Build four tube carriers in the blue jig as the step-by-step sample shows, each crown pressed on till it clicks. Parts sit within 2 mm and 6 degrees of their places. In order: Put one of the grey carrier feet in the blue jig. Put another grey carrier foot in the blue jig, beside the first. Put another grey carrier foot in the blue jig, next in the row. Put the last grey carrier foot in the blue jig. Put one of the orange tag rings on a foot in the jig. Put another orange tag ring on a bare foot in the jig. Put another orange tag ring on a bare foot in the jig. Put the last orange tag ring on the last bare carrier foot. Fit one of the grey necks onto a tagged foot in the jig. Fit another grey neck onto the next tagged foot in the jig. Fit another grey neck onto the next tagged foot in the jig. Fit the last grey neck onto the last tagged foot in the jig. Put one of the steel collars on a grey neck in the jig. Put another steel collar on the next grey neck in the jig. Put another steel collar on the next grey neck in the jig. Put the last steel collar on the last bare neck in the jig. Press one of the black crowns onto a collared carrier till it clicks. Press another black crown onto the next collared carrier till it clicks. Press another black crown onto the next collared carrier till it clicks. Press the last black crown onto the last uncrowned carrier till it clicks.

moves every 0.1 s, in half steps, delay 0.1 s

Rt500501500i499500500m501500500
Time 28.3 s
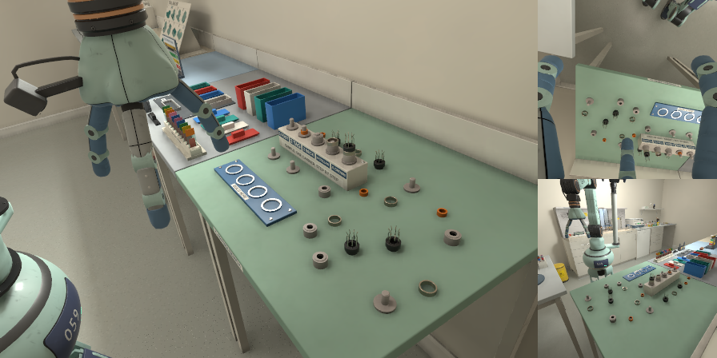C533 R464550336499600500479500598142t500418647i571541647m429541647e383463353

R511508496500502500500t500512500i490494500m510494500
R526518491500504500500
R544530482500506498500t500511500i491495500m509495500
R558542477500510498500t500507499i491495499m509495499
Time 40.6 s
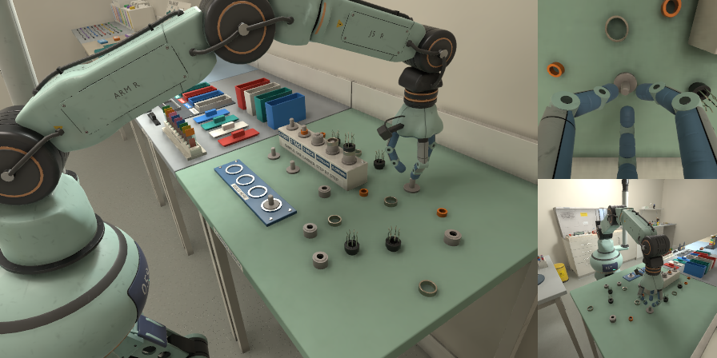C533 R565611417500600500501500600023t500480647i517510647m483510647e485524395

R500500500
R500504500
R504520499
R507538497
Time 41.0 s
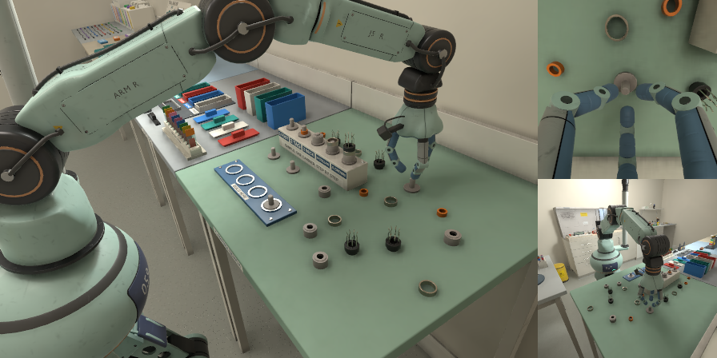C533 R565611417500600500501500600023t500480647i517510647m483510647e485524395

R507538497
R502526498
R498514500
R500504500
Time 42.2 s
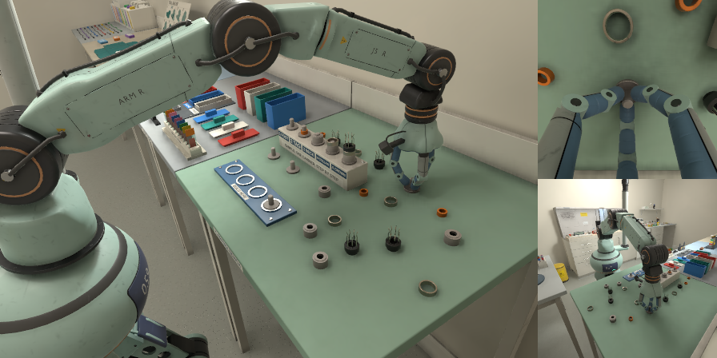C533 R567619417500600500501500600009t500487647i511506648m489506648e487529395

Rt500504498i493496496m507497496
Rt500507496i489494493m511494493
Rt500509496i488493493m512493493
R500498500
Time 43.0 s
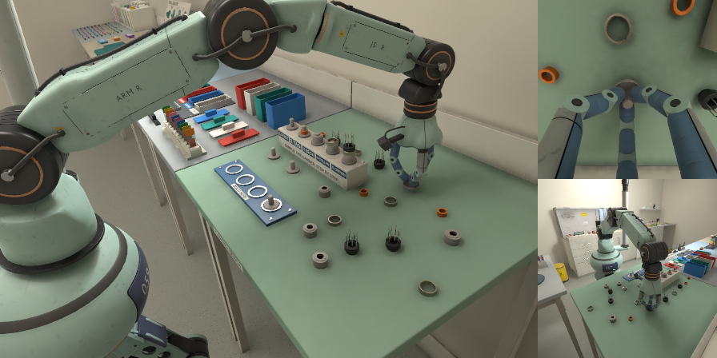C533 R565616416500600500501500600007t500488647i510506647m490505647e486527395

R422478483
R406484481
R399488484
R396492490
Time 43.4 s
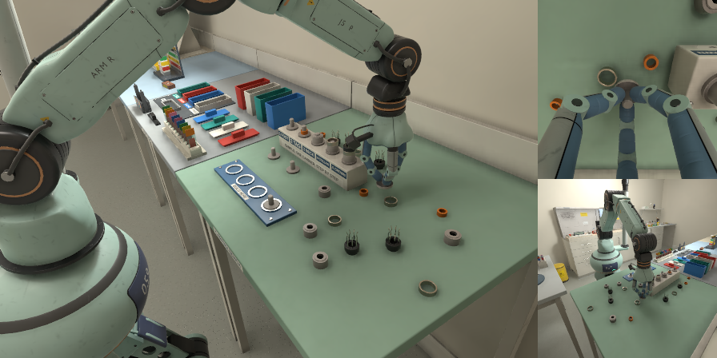C533 R547611413501600500501500600007t500488647i510506647m490505647e477506393

R395496494
R396498500
R397498506
R396500510
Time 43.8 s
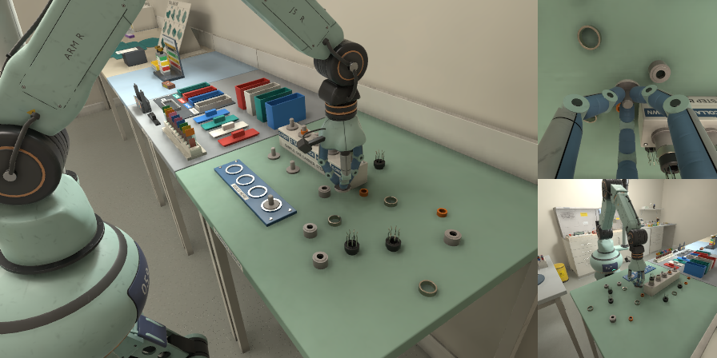C533 R524610412501600500501500600007t500488647i510506647m490505647e464491391

R397500516
R398500523
R398502529
R402504532
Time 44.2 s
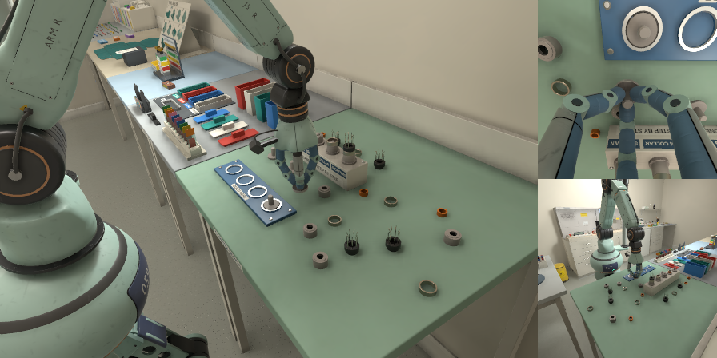C533 R501610416501600500501500600007t500488647i510506647m490505647e453482392

R412504532
R425502530
R442502525
R460502519
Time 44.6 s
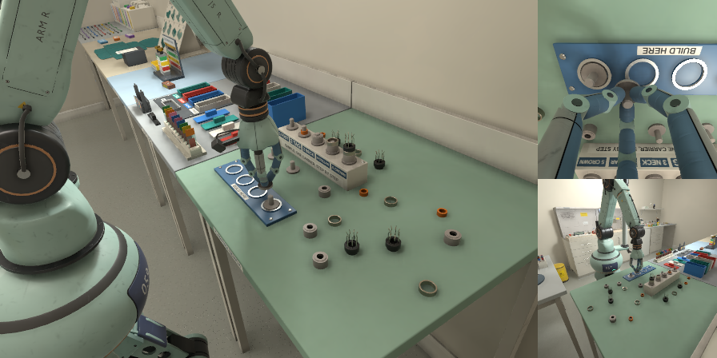C533 R483611423501600500501500600007t500488647i510506647m490505647e444477394

R482500511
R495500503
hold
hold
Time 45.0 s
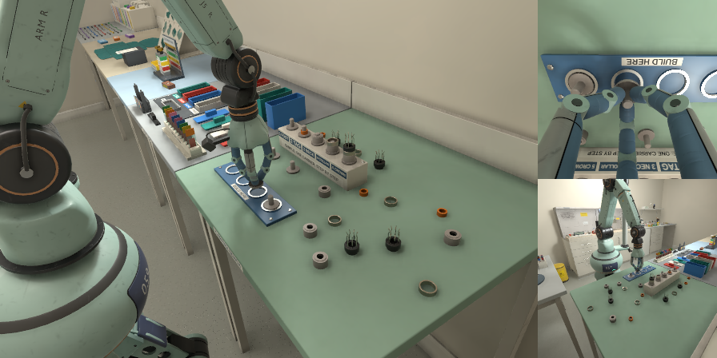C533 R479611425500600500501500600007t500488647i510506647m490505647e442476395

R502516500
R502532500
R502530500
R500520500t500506496i491496495m509496495
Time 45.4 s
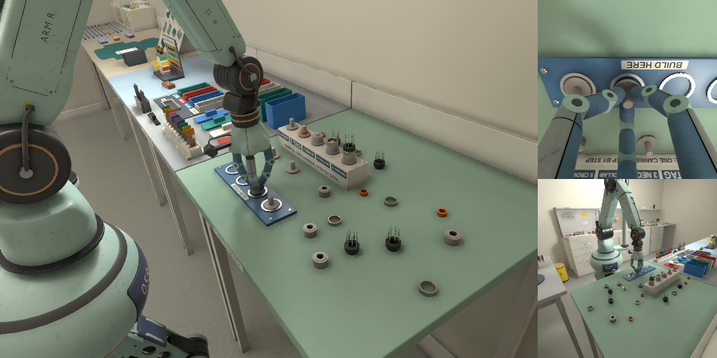C533 R480616425500600500501500600007t500488647i510506647m490505647e445478397

Rt500502499i497498499m503499499
Rt500499500i501500500m499500500
Rt500497500i503502500m497502500
Rt500495500i505503500m496502500
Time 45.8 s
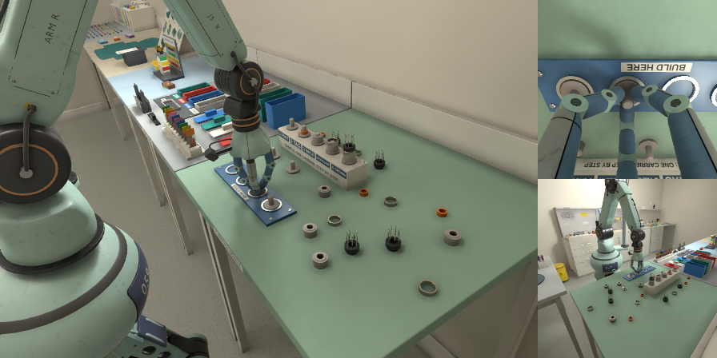C533 R480617425500600500501500600009t500487647i511506647m489506647e446479398

Rt500492500i507504500m493504500
Rt500495500i505503500m495503500
R500500500i502502500
R500498500500498500500m499501500
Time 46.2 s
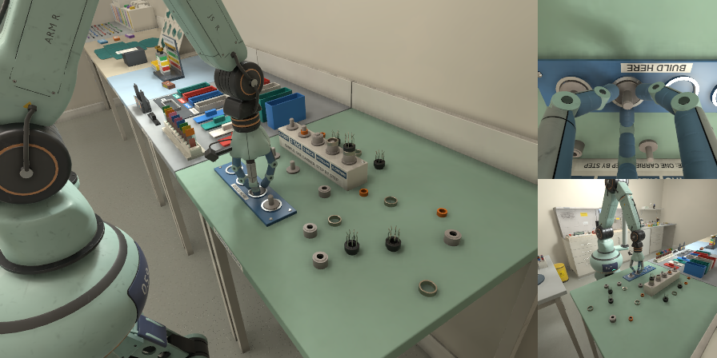C533 R480617425500600500501500600023t500480646i517510647m483509647e446479398

R500490500500484500500
R502480500500470500500
R505468507500464500500
R513462515500464500500
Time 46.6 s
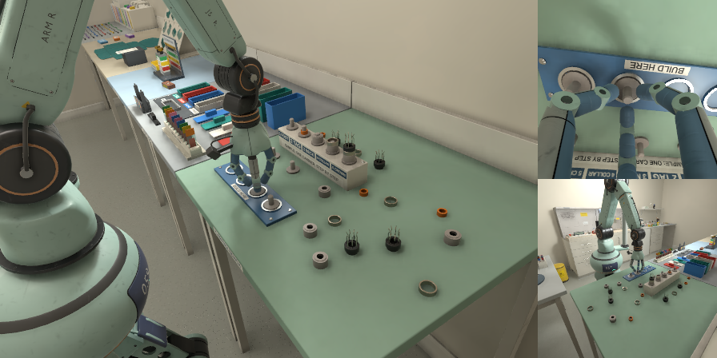C533 R480614425500600500486500599023t500481646i517510647m483510647e445478397

R527470530500464500500
R539482542500464500500
R544492547500464500500
R544500547500464500500
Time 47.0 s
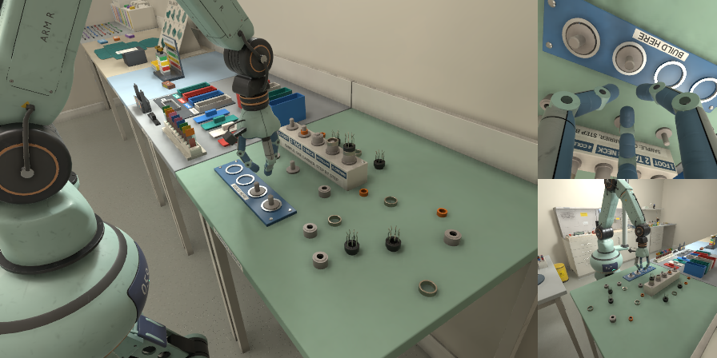C533 R487609432500600500459500591023t500481646i517510647m483510647e444478397

R543504549500464500500
R544506547500464500500
R541508543500464500500
R535510538500464498500
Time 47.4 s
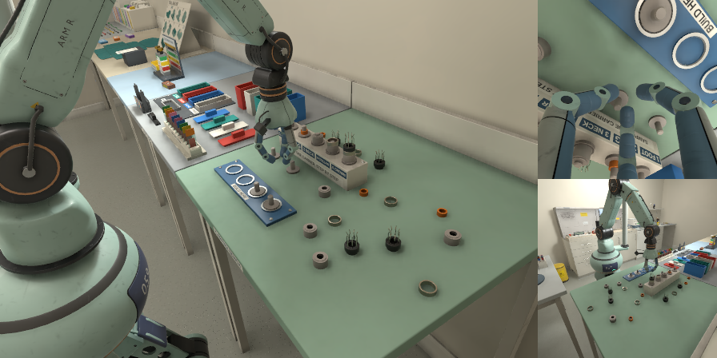C533 R496609442499600500435500576023t500481646i517510647m483510647e450484403

R525508529502464498500
R517504520502466498500
R510502510500480498500
R504502503500492500500
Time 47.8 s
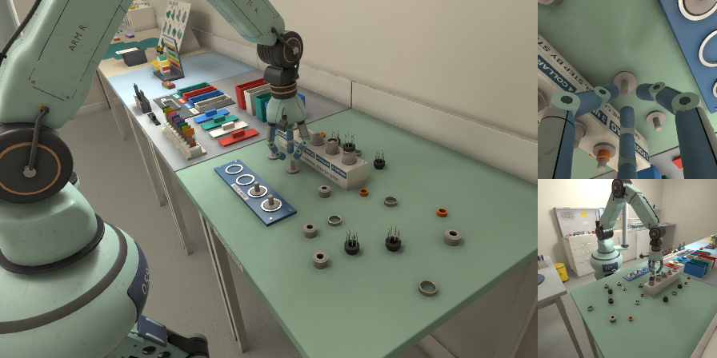C533 R501611448500600500418500557023t500481646i517510647m483510647e454488407

R500500500
hold
hold
hold
R504520501500498500500
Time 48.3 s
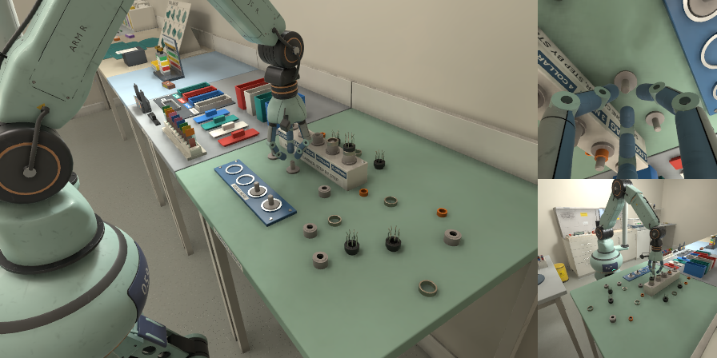C533 R501611448500600500417500556023t500481646i517510647m483510647e454489408

R506540501500494500500
R504540501500490500500
R502528500500490498500
R498514500
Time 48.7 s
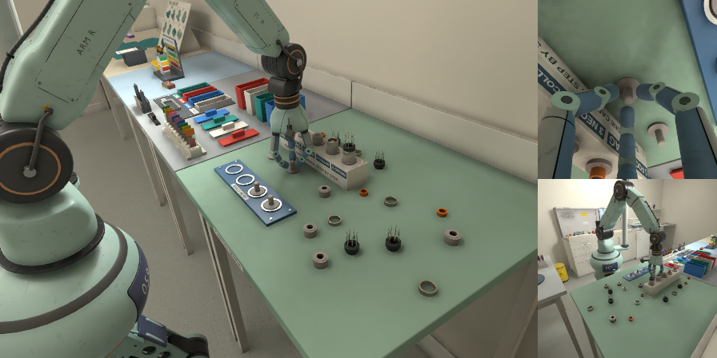C533 R502618448500600500414500552023t500481646i517510647m483510647e457492410

R498504500
R500500500500500500500
Rt500504500i495497500m505497500
hold
Rt500504501i495497500m505497500
